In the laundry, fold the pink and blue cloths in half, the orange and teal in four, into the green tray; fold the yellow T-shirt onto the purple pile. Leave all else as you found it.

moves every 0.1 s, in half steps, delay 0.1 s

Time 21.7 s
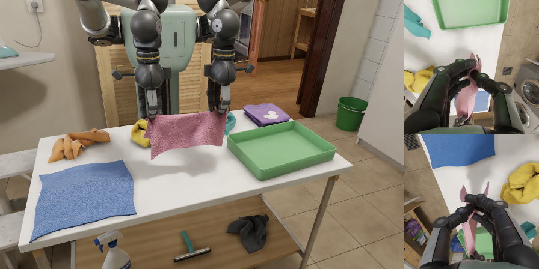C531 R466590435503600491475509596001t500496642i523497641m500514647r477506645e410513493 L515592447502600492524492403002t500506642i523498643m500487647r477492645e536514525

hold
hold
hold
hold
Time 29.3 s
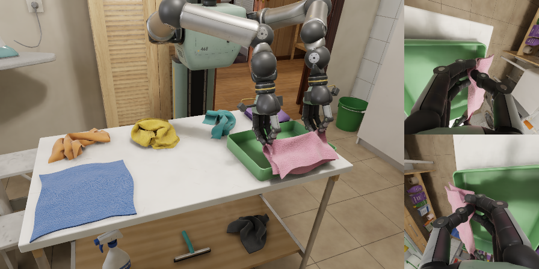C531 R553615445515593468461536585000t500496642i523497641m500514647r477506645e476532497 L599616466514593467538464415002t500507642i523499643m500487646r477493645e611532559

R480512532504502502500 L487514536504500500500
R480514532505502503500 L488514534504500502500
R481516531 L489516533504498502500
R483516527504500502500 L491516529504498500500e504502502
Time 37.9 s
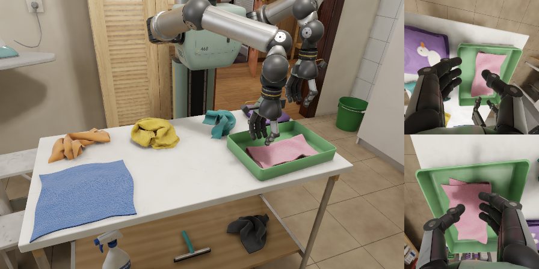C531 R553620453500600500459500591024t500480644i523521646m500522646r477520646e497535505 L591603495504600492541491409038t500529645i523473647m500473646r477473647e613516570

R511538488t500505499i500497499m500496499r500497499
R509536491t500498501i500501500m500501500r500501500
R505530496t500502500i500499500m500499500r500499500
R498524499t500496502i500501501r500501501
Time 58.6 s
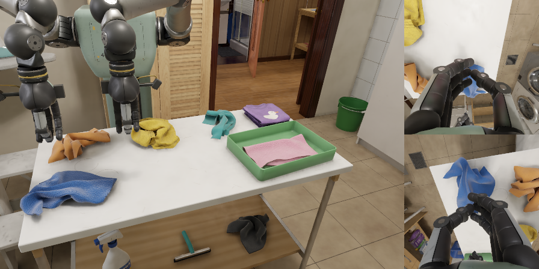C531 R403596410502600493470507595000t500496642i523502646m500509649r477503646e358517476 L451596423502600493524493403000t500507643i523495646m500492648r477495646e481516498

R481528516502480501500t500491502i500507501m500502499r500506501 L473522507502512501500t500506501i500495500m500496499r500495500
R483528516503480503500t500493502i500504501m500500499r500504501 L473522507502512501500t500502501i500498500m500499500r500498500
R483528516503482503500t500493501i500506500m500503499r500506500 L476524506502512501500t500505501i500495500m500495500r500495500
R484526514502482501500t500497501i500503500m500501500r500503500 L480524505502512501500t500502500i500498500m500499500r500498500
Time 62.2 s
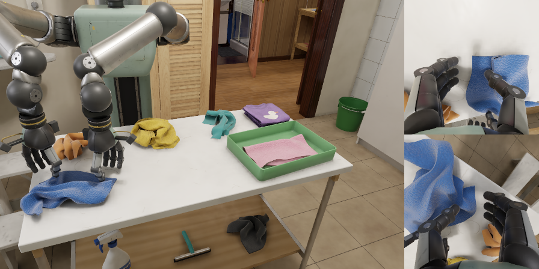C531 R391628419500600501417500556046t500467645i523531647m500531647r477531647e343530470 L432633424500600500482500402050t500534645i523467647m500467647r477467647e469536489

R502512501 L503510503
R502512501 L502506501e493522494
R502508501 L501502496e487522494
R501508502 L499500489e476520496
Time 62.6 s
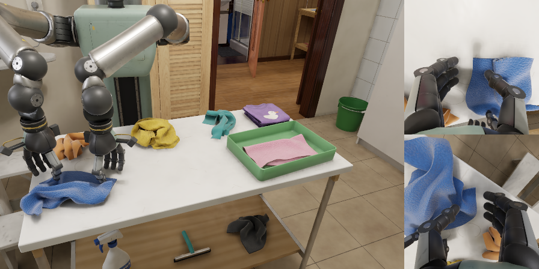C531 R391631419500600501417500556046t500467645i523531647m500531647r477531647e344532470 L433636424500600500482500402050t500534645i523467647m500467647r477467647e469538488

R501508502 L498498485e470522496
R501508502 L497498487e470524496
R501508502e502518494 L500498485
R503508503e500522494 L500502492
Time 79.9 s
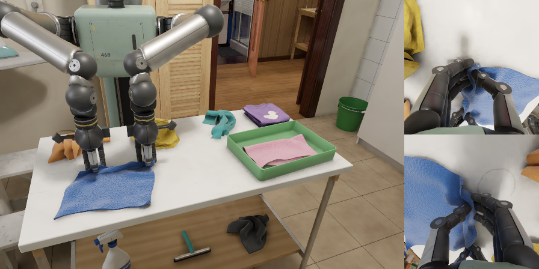C531 R421634430501600500465500594004t500491643i523508646m500512647r477508645e362536468 L459636441500600500528500404003t500508643i523495645m500487647r477493646e504537495

R496500509t500494502i500505501m500501500 L499498510t500506502i500494502m500501499r500495501
R496498507t500491502i500507501m500505500r500507501 L497498510t500509501i500494501m500497499r500493500
R498498508t500494501i500502500m500501500r500502500 L497498510t500506501i500498500m500499500r500498500
R497498510t500492501i500504500m500504500r500504500 L498498508t500509500i500495500m500496500r500496500
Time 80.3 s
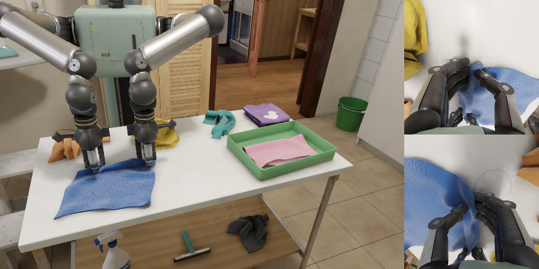C531 R420635431500600500465500594011t500485645i523514647m500514647r477514647e361536468 L459636443500600500528500404009t500513645i523488647m500487646r477487647e505537495

Rt500498500i500501500m500501500r500501500 L498498508t500506500i500498500m500498500r500499500
R498498508t500497500i500505500m500504500r500504500 Lt500508500i500495500m500495500r500496500
R500500508t500500499i500502500m500502500r500502500 L498500506i500497500m500497500r500498500
R498500506t500497500i500505500m500505500r500505500 L498498508t500508500i500494500m500495500r500494500
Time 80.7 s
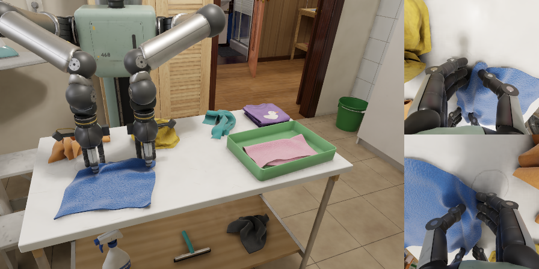C531 R419635433500600500465500594020t500480645i523518647m500518647r477518647e360536468 L458636444500600500528500404022t500522645i523483647m500483646r477483646e506537495

R498500506t500499500i500501500m500501500r500501500 L498498508t500505500i500497500m500497500r500496500
R498498508t500496500i500504500m500504500r500504500 L498498506t500507500i500494500m500494500r500494500
Rt500499500i500501500m500501500r500501500 L498498506i500496500m500496500
R498498506t500496500i500505500m500505500r500504500 Lt500508500i500494500m500494500r500494500
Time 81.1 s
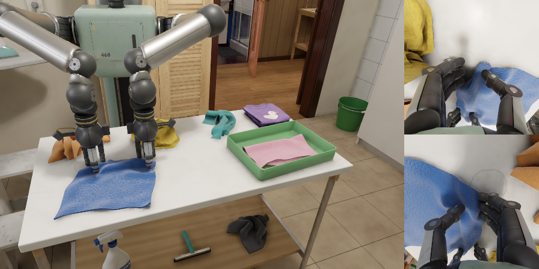C531 R419635434500600500465500594026t500477645i523521646m500521647r477521647e359535468 L458636445500600500528500404033t500528645i523478647m500478646r477478647e506537495

R498498506t500499500i500501500m500501500r500501500 L499496504t500505500m500496500r500496500
R498492506t500496500i500504500m500504500r500504500 L498492506t500507500i500494500m500494500r500494500
R497482503t500499500i500501500m500501500r500501500 L500484506t500504500i500496500m500496500r500496500
R495472503t500496500i500504500m500504500r500504500 L500472506i500494500m500494500r500494500
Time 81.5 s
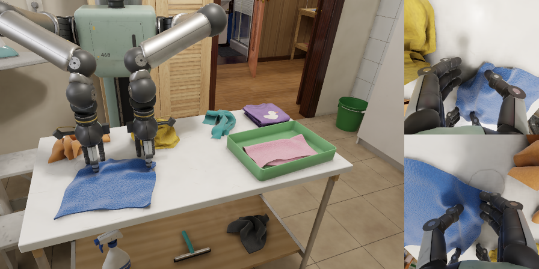C531 R419634434500600500465500594031t500475645i523524647m500524647r477524647e358535468 L458635446500600500528500404045t500535645i523472647m500472646r477472647e506536496

R493464504t500499500i500501500m500501500r500501500 L500464506t500499500i500496500m500496500r500496500
R493458502t500496500i500504500m500504500r500504500 L503462505t500502500i500494500m500494500r500494500
R494458500t500499500i500501500m500501500r500501500e501474511 L503462503t500501500i500497500m500497500r500497500
R490458497500504500500t500496500i500504500m500504500r500504500 L505460503500502500500t500503500i500495500m500495500r500495500e497474510
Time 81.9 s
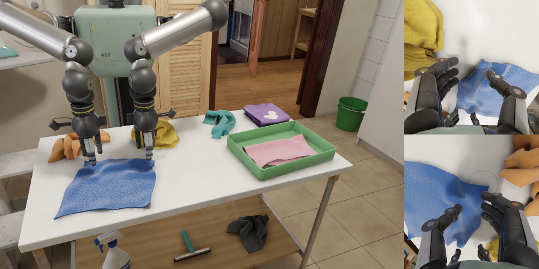C531 R418626435501600500465500594037t500472645i523527647m500527647r477527647e356531469 L459627446500600500528500404052t500536645i523466647m500466646r477466647e508533497

R487458494499506502500t500499500i500501500m500501500r500501500 L508458502t500501500i500498500m500498500r500498500e494464513
R484456490499508502500t500496500i500504500m500504500r500504500 L511456499500502500500t500503500i500497500m500497500r500497500
R479456486500508500500t500499500i500501500m500501500r500501500 L513456497500504500500t500502500
R474454481500508500500t500496500i500504500m500504500r500504500 L518452494t500503500i500498500m500498500r500498500e496468515
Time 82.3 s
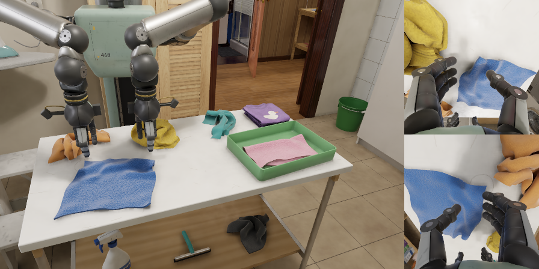C531 R415617433500600500470500595042t500470645i523529647m500529647r477529647e355525472 L461619446500600500527500404057t500538645i523463647m500463646r477463647e507526500

R473452478500508500500t500493500i500506500m500506500r500506500e498474514 L520450495500502500500e489458518
R478458482500506500500t500491500i500509500m500509500r500509500e504470516 L516458496500502500500e490468514
R483468487500504500500i500507500m500507500e507478512 L513470497500502500500
R491484494 L506484500
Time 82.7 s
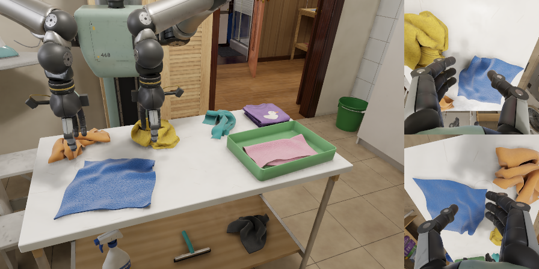C531 R410607428500600500475500597055t500463645i523536647m500536647r477536647e353519475 L465609445500600500525500403060t500540645i523462647m500462646r477462647e507518504

L502494501
hold
hold
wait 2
R498498501
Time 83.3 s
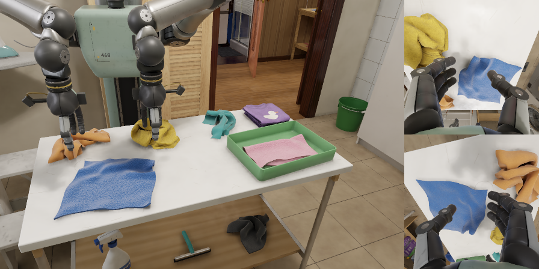C531 R409606428500600500475500597060t500460645i523538647m500539647r477539647e354518476 L465608444500600500525500403061t500540645i523462647m500462646r477462647e507517505

L498500501
R498500501
hold
hold
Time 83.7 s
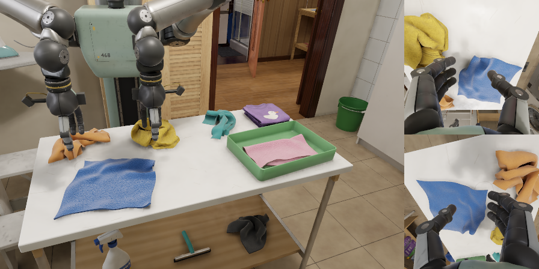C531 R409606427500600500475500597060t500460645i523538647m500539647r477539647e353518475 L465608444500600500525500403061t500540645i523462647m500462646r477462647e506518505

hold
R503506495500502500500r500499500 L497506487500502500500
R508516486500504500500t500501500i500499500m500498500r500498500 L493516471500504500500t500499500
R512528476500508500500t500503500i500498500 L491528454500508500500i500501500m500501500r500501500
R515536473498510499500t500502500i500499500m500499500 L490534444498510499500t500498500i500502500r500502500
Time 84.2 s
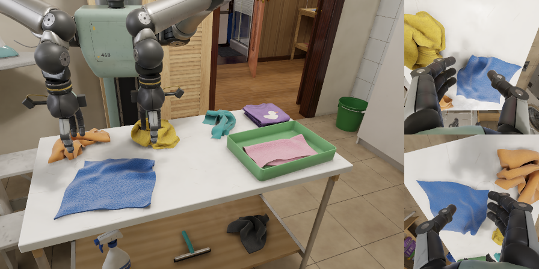C531 R410608426500600501477500597060t500460645i523538647m500538647r477538647e355520475 L464610441500600500523500403061t500540645i523462647m500462646r477462647e504519503

R515538475498508499500t500502500i500499500m500499500 L489534447498508499500t500497500
R512536478498508499500t500506499i500497500m500497500r500496500 L489534456498508499500t500494500i500503500m500503500r500503500
R509534482498510501500t500502500r500497500 L491534464498510499500t500499500i500501500m500500501r500501500
R508534486499510502500t500504499 L491534471498510499500t500496500i500503500m500503500r500503500
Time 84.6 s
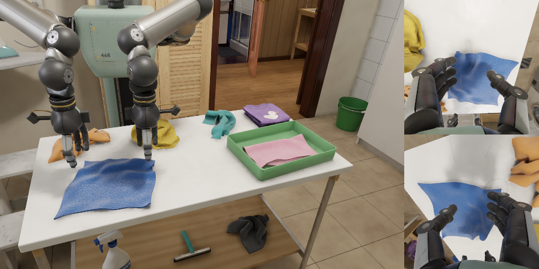C531 R413617419500600500484500599056t500463645i523537647m500537647r477537647e361526471 L462618429500600501517501401057t500538645i523464647m500463646r477464647e494526496

R506536491500506500500t500499500 L493536480498506499500t500501500i500501500m500501500r500501500
R503536495498504499500i500499500 L493536488498504499500t500501500
R501534496t500499500 L496536493t500501500
R500534500 L497536497
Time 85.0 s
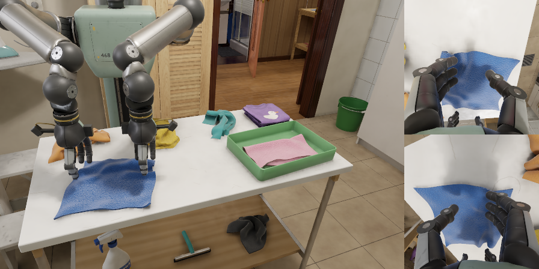C531 R414625416499600500489500599052t500465645i523535647m500535647r477535647e365532469 L460626424500600500511500401054t500536645i523465647m500465647r477465647e488532492

R500528500 L498530499
R500524500 L500524500
R499518502 L499518502
R499516504 L499516504
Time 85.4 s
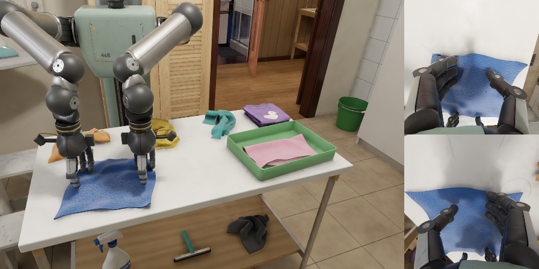C531 R414632416499600499489500599052t500465645i523534647m500535647r477535647e365536468 L460633423500600500511500401054t500537645i523465647m500465647r477465647e488536490

R499514504 L499514502
R499512502 L501510502e500522494
R499506502 L501506502
Rm500499500 L501504502
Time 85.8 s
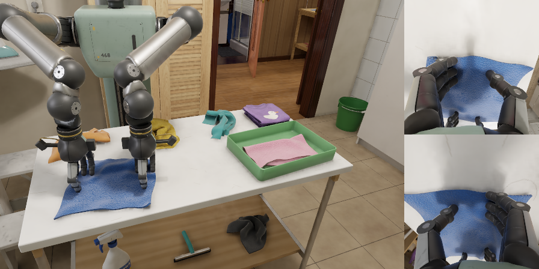C531 R414635416500600499489501599052t500465645i523534647m500535647r477535647e365538467 L460636423500600500511499401054t500537645i523465647m500465647r477465647e488539489

R499506502
Li500499500
R499504502500500500500r500499499 Lr500499500
Ri500499500m500499500
Rt500501500m500498500r500498500 Lt500499500i500501500m500501500r500501500
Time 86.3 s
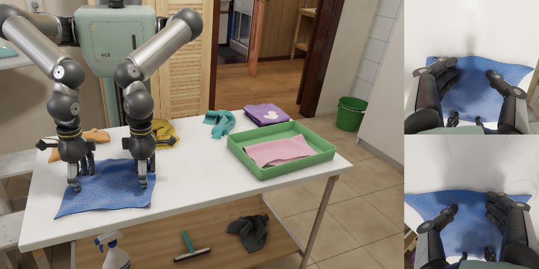C531 R414635416500600500489500599052t500464645i523534647m500534647r477534646e365538467 L460637423500600500511500401054t500537645i523465646m500465647r477465646e488540489

Rt500503500i500498500 Lt500497500m500502500r500502500
Rt500507499i500497500m500497500r500497500 Lt500493499i500503500m500504500r500504500
Rt500508499i500496500m500496500r500496500 Lt500492499i500504500
Rt500509498i500495499m500495499r500495499 Lt500492499i500505500m500505500r500505500
Rt500509498i500494499m500494499r500494499 Lt500492498i500506499m500506499r500506499
Ri500494499m500494499r500494499 Lt500494499i500506499m500506499
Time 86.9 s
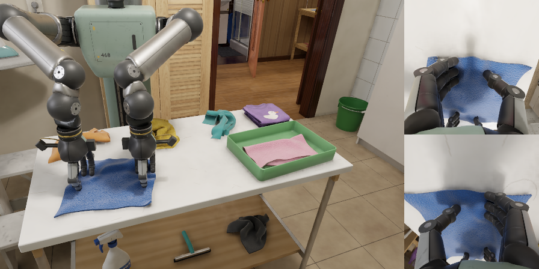C531 R414635416500600500489500599043t500471644i523531646m500532646r477531646e365538467 L460637423500600500511500401045t500530644i523468646m500468647r477468647e488540489

Rm500495500r500495500 Lr500504500
Rt500504500i500496500m500495500r500496500 Li500503500m500503500r500503500
Ri500497500r500496500 Lr500503500
Rt500504500i500496500m500496500r500496500 Lt500498500i500502500m500502500r500503500
